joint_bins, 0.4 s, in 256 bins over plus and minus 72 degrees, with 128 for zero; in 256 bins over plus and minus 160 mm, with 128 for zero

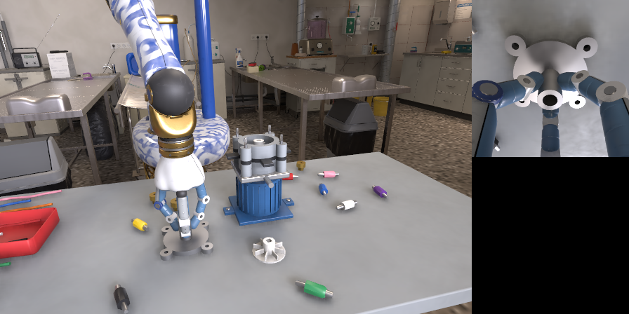R joints 17 47 26 86 -24 53 -42, 591 0 836, -1 -1 -100, 52 86 -1, 17, tips 0 -16 147, 14 9 146, -15 9 146. Torso joints 495. Base. Camera 1085 -8 1160, -91 21 -36, 23 97 -3

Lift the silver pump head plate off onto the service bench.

128 128 128 128 128 128 128 46 128 118 130 138 134 130 119 134 130 128 128 128 128
